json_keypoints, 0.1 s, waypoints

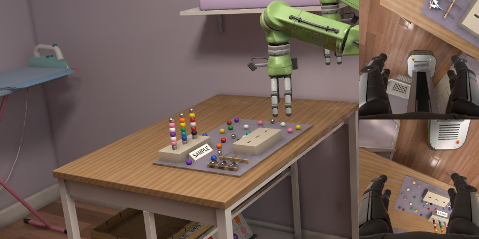R 297 -352 277, 0 0 -100, 0 100 0, 126, tips 18 -74 147, 18 74 147, -18 74 147, -18 -74 147. L 459 49 222, 0 0 -100, 0 -100 0, 126, tips 18 74 147, 18 -74 147, -18 -74 147, -18 74 147. Base. Camera 390 1737 676, 21 -94 -27, -98 -19 -11
{"right": {"points": [297.5, -352.5, 397.0, 297.1, -425.5, 277.0, 297.0, -279.4, 277.1], "thumb": [18.4, -73.8, 146.7], "index": [18.4, 73.6, 146.7], "middle": [-18.4, 73.6, 146.7], "ring": [-18.4, -73.6, 146.7]}, "left": {"points": [459.3, 48.8, 342.4, 459.0, -24.2, 222.3, 458.8, 121.9, 222.5], "thumb": [18.4, 74.0, 146.6], "index": [18.4, -74.1, 146.5], "middle": [-18.4, -74.1, 146.5], "ring": [-18.4, 74.1, 146.5]}, "base": [0.0, 0.0, 0.000]}

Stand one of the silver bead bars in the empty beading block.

{"right": {"points": [297.8, -352.3, 396.7, 297.7, -425.2, 276.7, 297.7, -279.1, 276.7]}, "left": {"points": [459.6, 48.8, 341.9, 459.5, -24.1, 221.9, 459.5, 122.0, 222.0]}, "base": [39.9, 8.2, 0.000]}
